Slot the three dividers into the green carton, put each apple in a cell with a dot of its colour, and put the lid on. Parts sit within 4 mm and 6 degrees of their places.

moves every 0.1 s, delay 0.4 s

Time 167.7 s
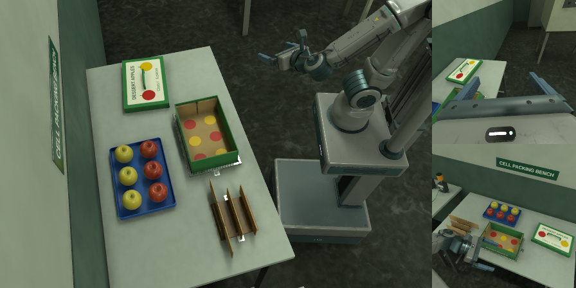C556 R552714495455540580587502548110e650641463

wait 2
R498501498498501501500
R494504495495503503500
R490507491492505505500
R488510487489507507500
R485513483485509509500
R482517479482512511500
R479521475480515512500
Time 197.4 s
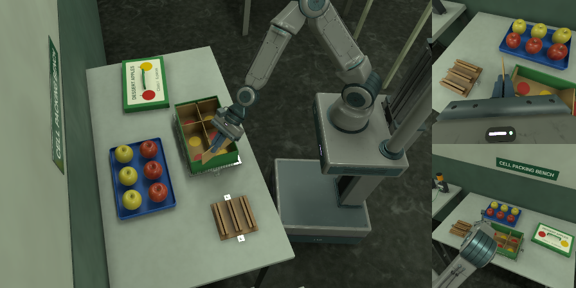C556 R493764423444570455437499578002e574665495

R484501528500516500500
R488500521501512501500
R493500513501508500500
R497500507
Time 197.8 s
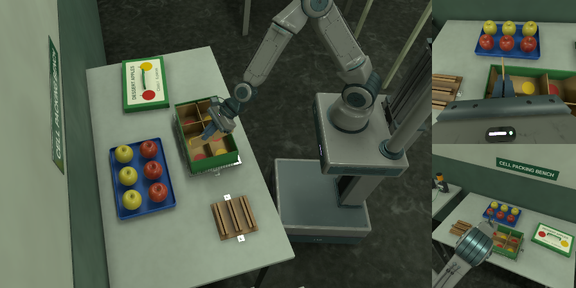C556 R486764438434570472460499592002e575662492

R499500502500501500500
hold
hold
R500503500
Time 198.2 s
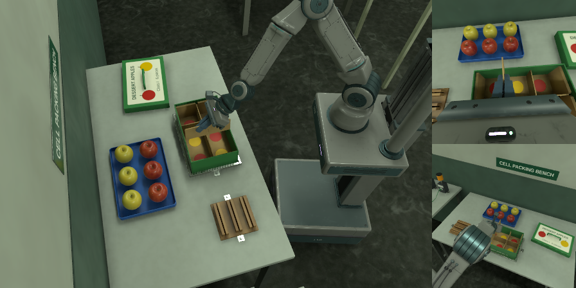C556 R481764446430570483475499597002e575662489

R499506500
R499510500499499500500
R500514499
R500516500
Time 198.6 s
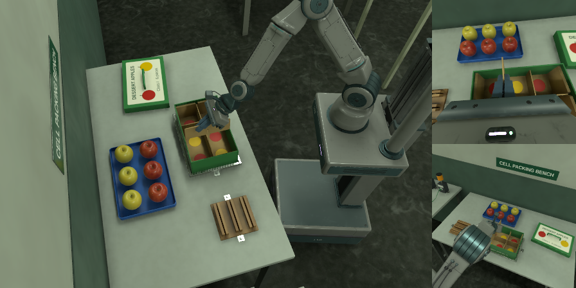C556 R481764446430570484476499597002e575662489

R500517500
R500518500
R500519500
R500522500
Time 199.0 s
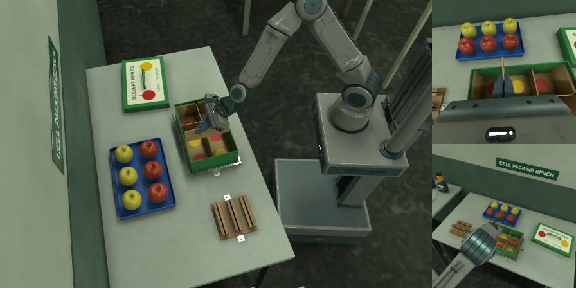C556 R481769446430570482475499597002e572665493

R500523500
R500522500
R500520500
R500515500
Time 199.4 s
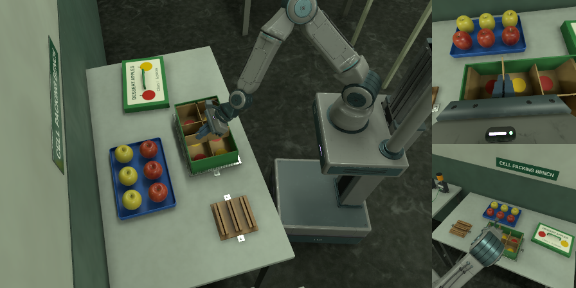C556 R481778446430570482475499597002e567672497

R500509500
hold
hold
R500502500
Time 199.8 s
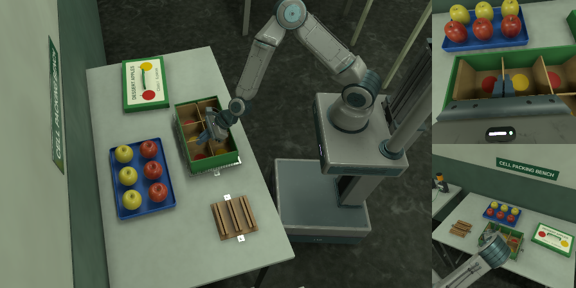C556 R481787446430570482475499597002e561681501

hold
R500502500500500499524
hold
hold
hold
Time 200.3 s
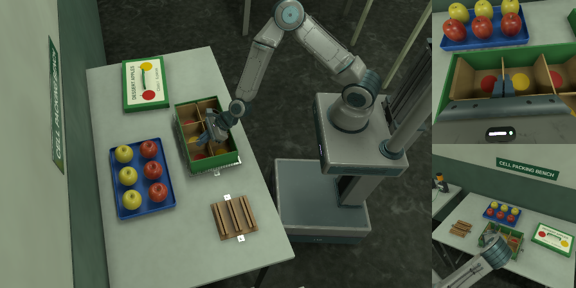C556 R481788446430569482475499597002e560683502

R501498500
R500494500
R500488500
R500477500
